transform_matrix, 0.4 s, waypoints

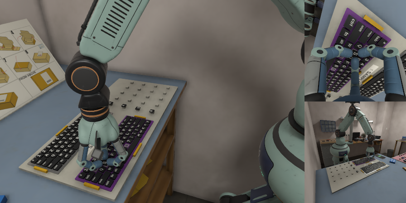R 438 191 18, 0 0 -100, 100 2 0, 13, tips 0 -15 132, 13 7 133, -12 6 133. Base. Camera 180 513 435, 31 -80 -52, -94 -35 -2
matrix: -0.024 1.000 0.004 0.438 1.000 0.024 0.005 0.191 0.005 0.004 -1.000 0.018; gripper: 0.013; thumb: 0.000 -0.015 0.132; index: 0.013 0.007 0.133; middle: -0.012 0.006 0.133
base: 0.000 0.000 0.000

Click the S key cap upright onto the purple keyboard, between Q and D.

matrix: -0.026 1.000 0.003 0.438 1.000 0.026 0.003 0.190 0.003 0.003 -1.000 0.015; gripper: 0.000; thumb: 0.000 -0.013 0.132; index: 0.010 0.005 0.131; middle: -0.009 0.005 0.131
